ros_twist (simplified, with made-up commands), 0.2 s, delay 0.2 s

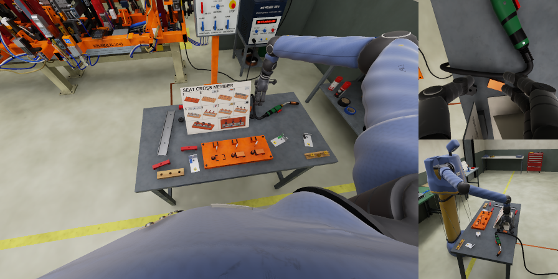R 878 -461 82, 1 0 -100, -98 19 0, 60, tips 0 -42 177, 15 41 178, -15 40 178. Base. Head -8 58. Camera 127 -18 844, 52 -7 -85, -14 -99 0

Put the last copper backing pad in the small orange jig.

twist: {linear: {x: -0.012, y: 0.024, z: -0.066}, angular: {x: -0.03, y: -0.03, z: -0.18}}
gripper: {position: 0.060}
thumb: {thumb_x: 0.000, thumb_y: 0.000, thumb_z: 0.000}
index: {index_x: 0.000, index_y: 0.000, index_z: 0.000}
middle: {middle_x: 0.000, middle_y: 0.000, middle_z: 0.000}
cmd_vel: {linear: {x: 0.000, y: 0.000}, angular: {z: 0.00}}
head: {pan: 0.00, tilt: 0.00}
